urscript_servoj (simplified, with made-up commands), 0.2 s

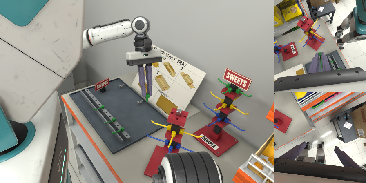R joints 102 40 -78 123 -71 101 -84, 334 -133 276, 0 0 -100, -17 -98 0, 128. L joints 103 82 -85 97 115 -97 -60, 407 389 281, 6 -38 -92, -99 -17 0, 13. Torso joints 387. Base. Camera 239 -263 763, 16 80 -58, 99 -17 4
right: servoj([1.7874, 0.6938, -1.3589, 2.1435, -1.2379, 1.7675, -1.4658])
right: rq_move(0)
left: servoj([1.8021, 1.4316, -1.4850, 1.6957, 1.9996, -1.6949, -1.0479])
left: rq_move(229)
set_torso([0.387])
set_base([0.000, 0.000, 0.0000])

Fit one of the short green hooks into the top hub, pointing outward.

right: servoj([1.7854, 0.6951, -1.3595, 2.1436, -1.2388, 1.7661, -1.4673])
left: servoj([1.8532, 1.1934, -1.5112, 1.5352, 2.0524, -1.7736, -1.2005])
left: rq_move(255)
set_base([0.000, 0.000, 0.0002])
